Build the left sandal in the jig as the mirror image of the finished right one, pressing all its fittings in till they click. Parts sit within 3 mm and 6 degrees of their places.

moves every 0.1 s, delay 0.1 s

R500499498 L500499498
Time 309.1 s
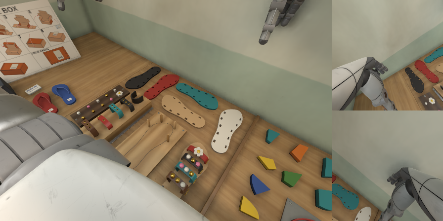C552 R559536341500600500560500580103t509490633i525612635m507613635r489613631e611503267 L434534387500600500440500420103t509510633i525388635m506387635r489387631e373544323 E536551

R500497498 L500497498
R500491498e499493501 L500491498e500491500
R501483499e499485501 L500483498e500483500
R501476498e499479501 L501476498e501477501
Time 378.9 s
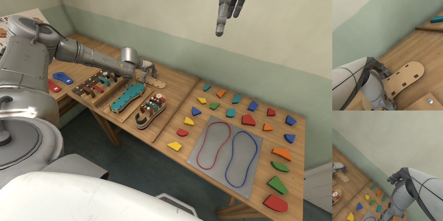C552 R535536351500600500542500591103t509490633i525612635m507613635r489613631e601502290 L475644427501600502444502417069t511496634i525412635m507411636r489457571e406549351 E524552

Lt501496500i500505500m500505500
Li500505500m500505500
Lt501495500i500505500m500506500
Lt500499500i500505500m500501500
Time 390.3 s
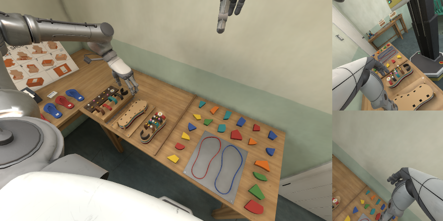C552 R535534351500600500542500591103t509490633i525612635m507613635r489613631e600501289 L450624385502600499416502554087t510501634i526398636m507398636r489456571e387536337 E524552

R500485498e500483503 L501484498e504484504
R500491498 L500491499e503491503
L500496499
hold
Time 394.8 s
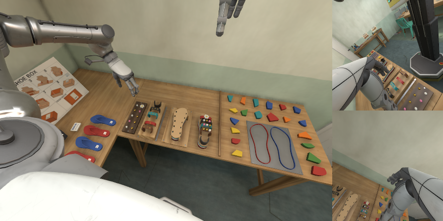C552 R535536351500600500542500591103t509490633i525612635m507613635r489613631e601502289 L450626385502600499416502554087t510501634i526398636m507397636r489456571e387537337 E524552

L519511516503500502500e515523515
L532518525504498503500e523535521
Re498503502 L543525529504496503500e530547523
L549531530503493501500e533559519
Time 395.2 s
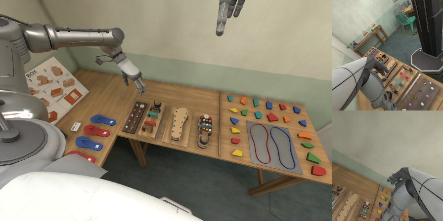C552 R535535351500600500542500591103t509490633i525612635m507613635r489613631e601502289 L462633395498600503415497552087t510501634i526398636m507397636r489456571e396550344 E524552

L548536526503489500500e534565514
L542539520501486499500e532566505
L534539513500485498500e529563499
L524534507499486498500e524554494
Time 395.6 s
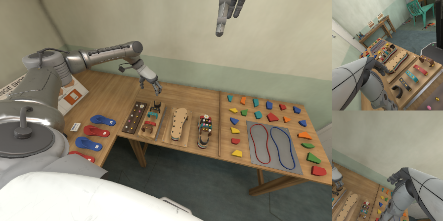C552 R534536351500600500542500591103t509490633i525612635m507613635r489613631e600502289 L480649404499600502407498536087t510501634i526398636m507397636r489456571e408576347 E524552

L515527503499488498500e517540493
L507515500499493499500e511523496
L503505499500497500500
hold
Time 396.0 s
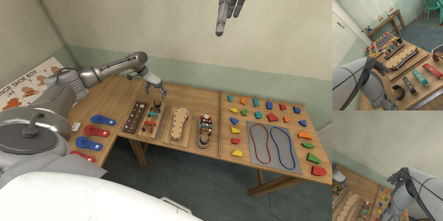C552 R534535351500600500542500591103t509490633i525612635m507613635r489613631e600502289 L484657405500600499403500525087t510501634i526398636m507397636r489456571e412587345 E524552

hold
hold
L502505500t500499500i500502500m500502500
L503512501t501496500i500505500m500505500
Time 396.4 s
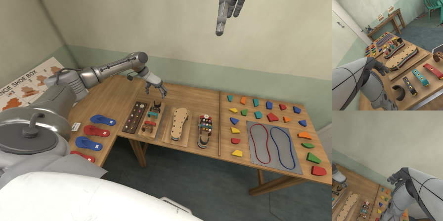C552 R534535351500600500542500591103t509490633i525612635m507613635r489613631e600502289 L484658406500600500403500525087t510501634i526398636m507398636r489456571e413587345 E524552

L505520502t501493500
L505525503501500500500t501492500i500505500m500505500
L504523501t500497500i500505500m500505500
L502516499t500497500
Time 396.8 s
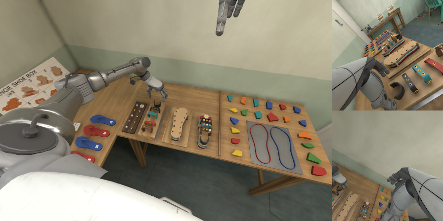C552 R534535351500600500542500591103t509490633i525612635m507613635r489613631e600502289 L486668407500600500403500525073t511493634i526404635m507404636r489456571e418592345 E524552

L501507499t500489500i499506500m500506499r500500499
Lt500501500i500501500m500501500r500500501
L500498498t500499500i500501500m500501500r500500501
Lt499504499i500498500m500498500r500500501
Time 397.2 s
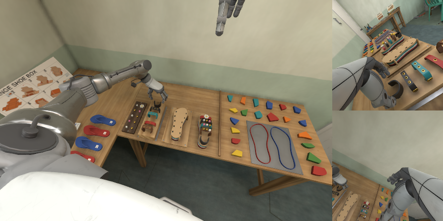C552 R534535351500600500542500591103t509490633i525612635m507613635r489613631e600502289 L486670407500600500403500525066t512491634i526408636m507408635r489456572e420593345 E524552

L500500498t500500499i500502500m500502500
L501508499t501496500i500505500m500505500
L501517499t501495500i500505500
L501519499t501494500i500505500m500505500
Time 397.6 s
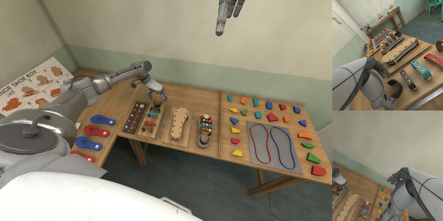C552 R534535351500600500542500591103t509490633i525612635m507613635r489613631e600502289 L486674407500600500403500525060t512488634i526412636m507411635r489456572e422595345 E524552

L501516498t501496500i500505500m500505500
L500509498t501496500i500505500m500505500
Lt501496500i500505500m500505500
Lt501496500i500505500m500505500
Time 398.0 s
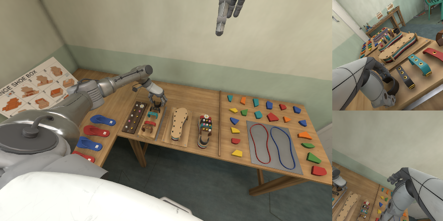C552 R534535351500600500542500591103t509490633i525612635m507613635r489613631e600502289 L486679407500600500403500525049t513483634i526418636m507417635r489456572e424597344 E524552

Lt501496500i500505500m500505500
Lt501497500i500505500m500505500
Lt501496500i500505500m500501500
Li500503499m500502499r500500499
Lt501487498i499506498m500506498r500500497
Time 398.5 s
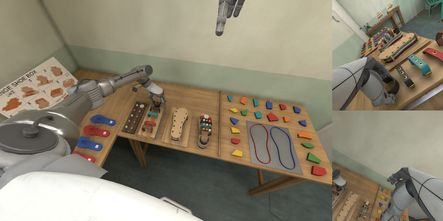C552 R534535351500600500542500591103t509490633i525612635m507613635r489613631e600502289 L486678407500600500403500525043t514480634i526422636m507420636r489456572e424597344 E524552

R500499498 Lt501480496i499509498m500510497
Lt502479495i499510498m499510497r500500497
Lt502479496i499511498m499512497r500500497
Lt501479496i499512498r500500497
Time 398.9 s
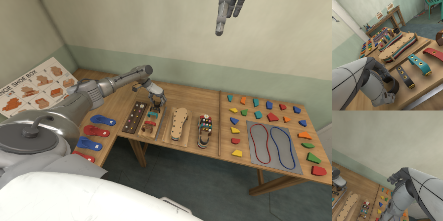C552 R534535351500600500542500591103t509490633i525612635m507613635r489613631e600502289 L486678407500600500403500525040t514478634i526422635m507421635r489456568e424597344 E524552

Lt501479496r500500497
L500495499t501479496r500499497
L500490499t501479495r500499497
L500482499t501479495r500499497
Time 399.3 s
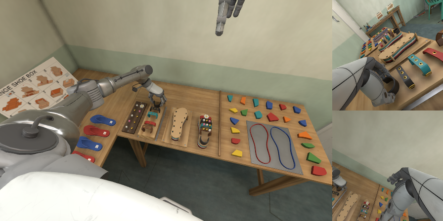C552 R534535351500600500542500591103t509490633i525612635m507613635r489613631e600502289 L486678407500600500403500525040t514479634i526423636m507422635r489456564e424596344 E524552

L500473498t501479495r500499497
L501466495t501479495e487484504
L503461491t501479495r500499498
L510466481500500499500t501478495m500511497r500499499
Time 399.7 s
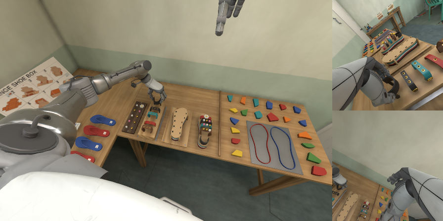C552 R534535351500600500542500591103t509490633i525612635m507613635r489613631e600502289 L486667406500600501403500525040t514479634i526423636m507422635r489455561e416590345 E524552

L519481465t501478495
L524494454t501478495
L526498450t501478495
L526499450t501478495
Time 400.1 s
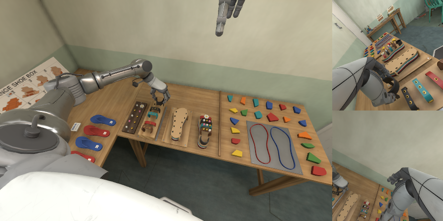C552 R534535351500600500542500591103t509490633i525612635m507613635r489613631e600502289 L493660392500600501403500525040t514479634i526423636m507422635r489454560e408591341 E524552

L526500450t501478495
L526500450t501478495e498507495
L527500451t501478495e502509496
L528500451t501478495
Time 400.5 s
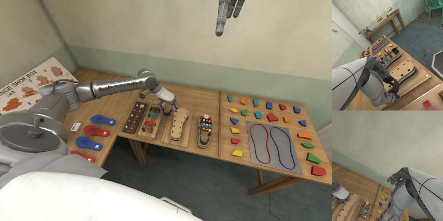C552 R534536351500600500542500591103t509490633i525612635m507613635r489613631e600502290 L504660372500600501403500525040t514479634i526423636m507422635r489454560e405594338 E524552

L527501451t501478495
L523503459t501478495
L516509472t501478495
L509509485t501478495
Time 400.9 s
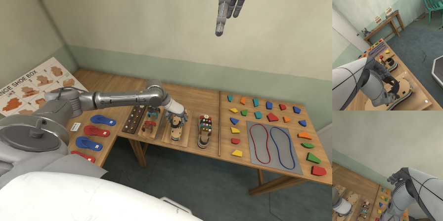C552 R534535351500600500542500591103t509490633i525612635m507613635r489613631e600502290 L514661354500600501403500525040t514479634i526423636m507422635r489454560e408601335 E524552

L503505493t501478495
Lt501478495
Lt502478495
Lt502478495
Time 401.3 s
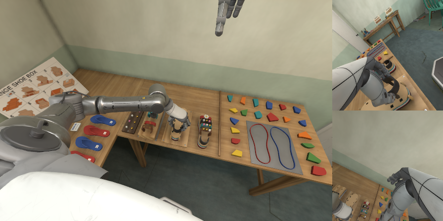C552 R534536351500600500542500591103t509490633i525612635m507613635r489613631e600502290 L515663351501600500403501525040t514479634i526423636m507422635r489454560e409602334 E524552

L500502499t502478495
L498506500500501501500t502478495
L497509500t502478495
L498510500t502478495
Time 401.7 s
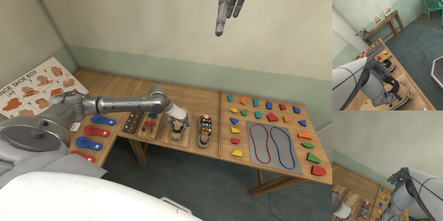C552 R534535351500600500542500591103t509490633i525612635m507613635r489613631e600502290 L515666352500600500403500526040t514479634i526423636m507422635r489454560e409602334 E524552

L499508499501500500500t502478495
Lt502478495
Lt502478495
Lt502478495
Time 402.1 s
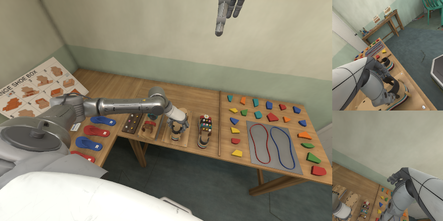C552 R534535351500600500542500591103t509490633i525612635m507613635r489613631e600502290 L514668352500600501403500526040t514479634i526423636m507422635r489454560e409603333 E524552

Lt502478495
L501503499t503465489i497517495m499517494r500500501
L501509499t506450479i496525492m499525490
L500515499t506450478i497526491m499525489
L500519498t507449477i497528491m499527489r500500499
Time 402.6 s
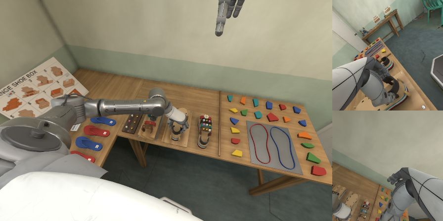C552 R534536351500600500542500591103t509490633i525612635m507613635r489613631e600502290 L514672352500600501403500526039t514478634i525423635m507422635r489454561e410605333 E524552

L500519498t507449477i497528490
L501515499t506449477
L500514499t507449477
L500519499t507449477
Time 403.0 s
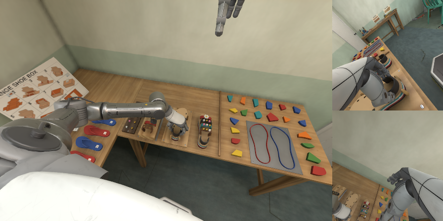C552 R534535351500600500542500591103t509490633i525612635m507613635r489613631e601502291 L515676353501600501403500526038t514478634i526424635m508423635r489454560e411607333 E524552

L499520499t507448477i496527491
Lt507448477
Lt507447477
Lt507447477
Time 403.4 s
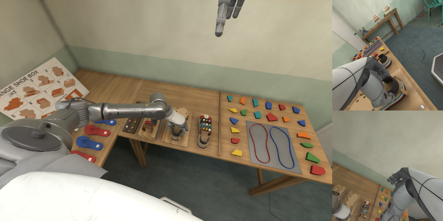C551 R535536352500600500542500591103t509490633i525612635m507613635r489613631e601503292 L515677354501600502403500526038t514479634i525425634m508424634r489454560e412608333 E524552

Lt507447477
L498513500t503471493i499513497m499513496
L498503500t500500499i500501500m500501500
L498499500t500501500i500499500m500500501
L499499499m501500500
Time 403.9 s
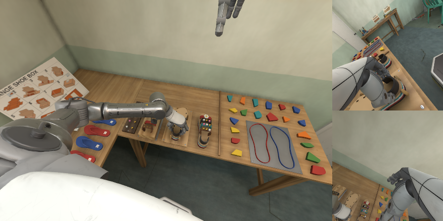C552 R535536352500600500542500591103t509490633i525612635m507613635r489613631e600503291 L515676353500600501403500526041t513481633i526424635m507423634r489454560e411607333 E524552

L499494499t500500501i499500500m500500499
L499486498t500501500i499500500m500500499
L500481498t499503500i500496500m499496500r500500501
L500479498t499506499i500490500m499491500r500502505
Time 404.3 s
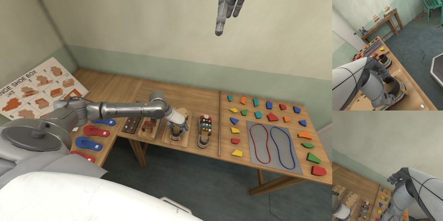C552 R534535351500600500542500591103t509490633i525612635m507613635r489613631e600502290 L514673352500600501403500526044t513483634i525422635m508421634r489454560e409605332 E524552

L500485499t499505500i500489500m499489501r500501506
L501493499t500502500i500493500m500494500r500501506
L501498499m500499501r500501506
Lt500498500i500501500r500501505
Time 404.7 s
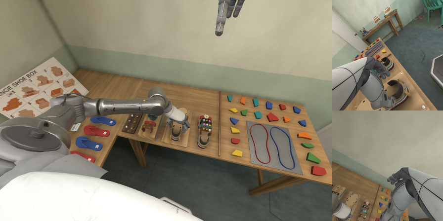C552 R534535351500600500542500591103t509490633i525612635m507613635r489613631e600502290 L514668352500600501403500526060t512488634i525412635m507411635r489455567e409604333 E524552

hold
L499496499500499500500t501495500i500503500m500503500
L497490500500496500500t501492501i500506501m500506500
L493488501500491500500t502490501i500509501m500509500
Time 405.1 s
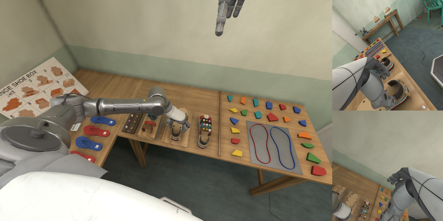C552 R534535351500600500542500591103t509490633i525612635m507613635r489613631e600502290 L514667352500600501403500525054t513484634i525414635m507414635r489456571e408603333 E524552

L489492503500486499500t502489500i500511500m500510500
L486496504500483499500t502490500i500511500m500511500
L484499505501482499500t501489497i500506498m500506498
L484500505501482499500t500502500i500501500m500501500
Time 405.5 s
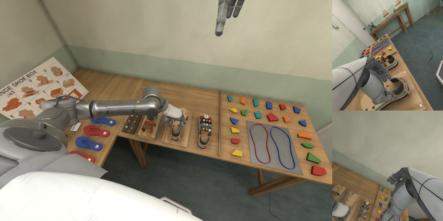C552 R534535351500600500542500591103t509490633i525612635m507613635r489613631e600502290 L509664354501600501400501504029t515472634i525427636m507426635r489456571e401605327 E524552

L484500505501482500500t500501500i500501500m500501500
L485499505501481500500t500496500i500502500m500503500
L485500505501481500500t503473491i499513496m499513495r500500498
L485500505501482499500t500500501i500501500m500501500r500500501
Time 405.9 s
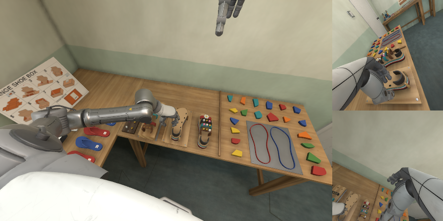C552 R534535351500600500542500591103t509490633i525612635m507613635r489613631e600502290 L502664357501600502403502477023t516468633i525429635m507429635r489456571e395610318 E524552

L485499505501482499500t500495499i500503500m500503500r500501500
L485499505501481500500t497515504i501494502m500494503r500500501
L485500505501481500500
L485500505501482500500
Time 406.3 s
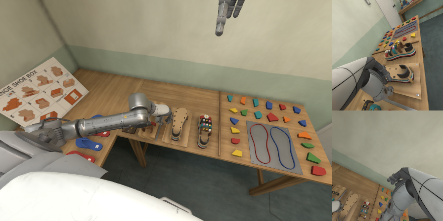C552 R534535351500600500542500591103t509490633i525612635m507613635r489613631e600502290 L496664360502600503413503452017t516465633i525431635m507431635r489457571e393616308 E524552

L485500505500482499500
L485499505501482499500
L485499505501481500500
L485499504501481500500
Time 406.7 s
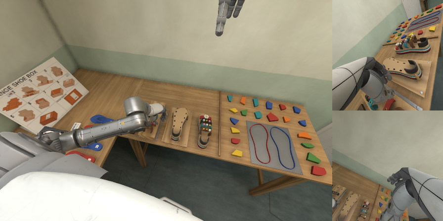C552 R534536351500600500542500591103t509490633i525612635m507613635r489613631e600502290 L489664363503600503428504430024t515470634i526429635m506429635r489456571e393622299 E524552

L485500504500482500500
L485500505501482500500
L486500505501482500500
L486501505501482500500
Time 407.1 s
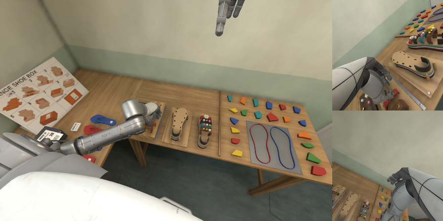C552 R534536351500600500542500591103t509490633i525612635m507613635r489613631e600502290 L482665366503600504450505414024t515470634i526429635m506429635r489456571e396627292 E524552

L486503505501483500500
L488506504500485500500
L492510502500489500500
L496509501501494501500
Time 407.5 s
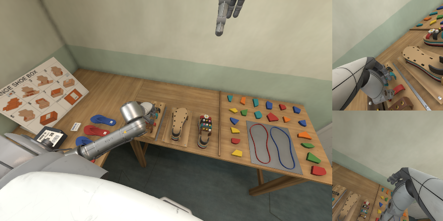C552 R534536351500600500542500591103t509490633i525612635m507613635r489613631e600502290 L477667368503600505471505404024t515470634i526429635m506429635r489456571e400632286 E524552

L498505500501497501500
hold
hold
hold
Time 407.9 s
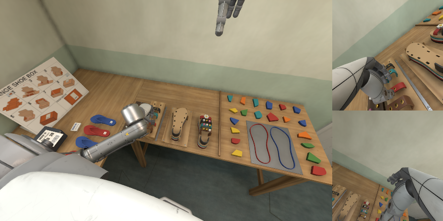C552 R534536351500600500542500591103t509490633i525612635m507613635r489613631e600502290 L476669369502600506475506403024t515470634i526429635m506429635r489456571e401633285 E524552

L501508499
L501517499
L501519499
L501516499
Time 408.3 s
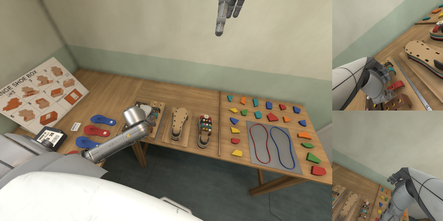C552 R534536351500600500542500591103t509490633i525612635m507613635r489613631e600502290 L476675369502600506475506403024t515470634i526429635m506429635r489456571e402634284 E524552

L500509499
L500503499
hold
hold
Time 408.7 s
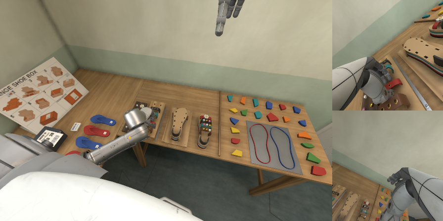C552 R534536351500600500542500591103t509490633i525612635m507613635r489613631e600502290 L476677369502600506475506403024t515470634i526429635m506429635r489456571e403634283 E524552

Lt500499500m500501500
Lt501496500i500504500m500505500
hold
Lm500505500
Lt500497500i500504500m500505500
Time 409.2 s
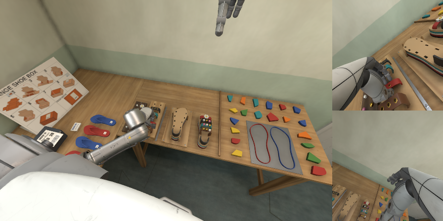C552 R534536351500600500542500591103t509490633i525612635m507613635r489613631e600502290 L476677369502600506475506403017t516466634i526433635m506433635r489456571e403634283 E524552

Lt500502501m501500500
Li500504500
Lt500497499i499500500m500502499
Lt501490497i499503499m499506498r500500498
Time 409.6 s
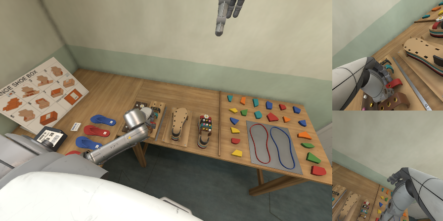C552 R534536351500600500542500591103t509490633i525612635m507613635r489613631e600502290 L476677369502600506475506403017t515468635i526435635m507434635r489456571e403634283 E524552

Lt501485496i499505498m499508497r500500497
Lt501485496i499507498m500508497r500500497
Lt501486496m500508497r500500497
Lt501486496i499507498m500509497r500500497
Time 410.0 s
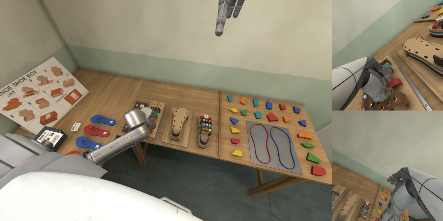C552 R534536351500600500542500591103t509490633i525612635m507613635r489613631e600502290 L476677369502600506475506403013t516465634i525435635m507436635r489456568e403634283 E524552

Lt501486496r500500497
Lt500486496r500499497
L501498498t500486495r500499497
L501493498t500486495r500499497
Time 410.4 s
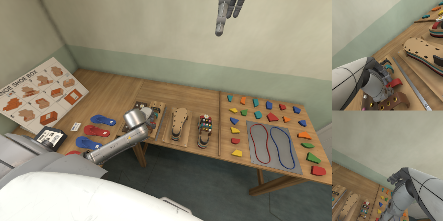C552 R534536351500600500542500591103t509490633i525612635m507613635r489613631e600502290 L476677369502600506475506403013t516465634i526436635m507436636r489456564e403634283 E524552

L500486498t500486496r500499497
L500476499t500486496
L501468499t500486496r500499498
L504460500t500486496m499508496r500499499e498492521
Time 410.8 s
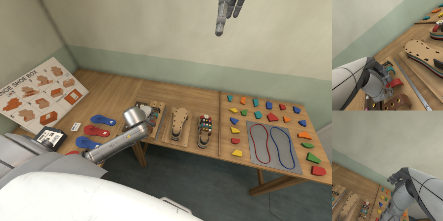C552 R534536351500600500542500591103t509490633i525612635m507613635r489613631e600502290 L476670369502600506475506403013t516466634i526436635m507436636r489454561e402633285 E524552

L510457503t500485496
L526469510499500501500t500485496
L542484517t500485496
L552494521t500485496
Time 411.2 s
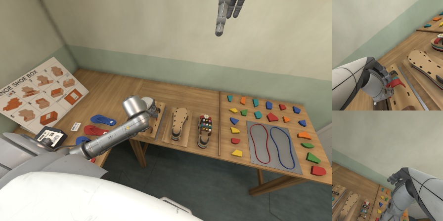C552 R535535351500600500542500591103t509490633i525612635m507613635r489613631e601502290 L483656372501600505475505403013t516466634i525436635m507437635r489453560e410633297 E524552

L554498521t500485496
L553501521t500485496
L551502521t500485496
L551504522t500485495e546494527
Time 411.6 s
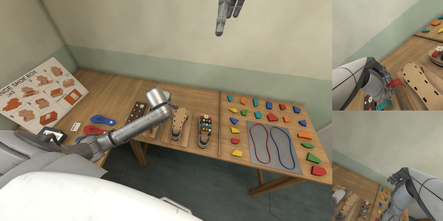C552 R534536351500600500542500591103t509490633i525612635m507613635r489613631e600502290 L505657381500600504475504403013t516466634i525436635m507437635r489453560e430633309 E524552

L548506521t500485495
L536510517t500485495
L522513510t500486496
L509509504t499486496
